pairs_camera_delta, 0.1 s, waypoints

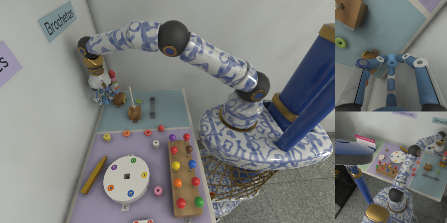R -296 -57 752, -4 70 71, -99 5 -11, 21, tips 0 -17 146, 18 10 146, -16 9 146. Base. Camera 576, 0 -70 -71

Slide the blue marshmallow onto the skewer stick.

position x=+13 y=-35 z=-41 rotation rx=+0.4 ry=-0.2 rz=-0.2 grip=-14 thumb thumb_x=+0 thumb_y=+5 thumb_z=-2 index index_x=-6 index_y=-3 index_z=-3 middle middle_x=+6 middle_y=-4 middle_z=-3 | base forward=+0 left=+0 turn_left=+0.0
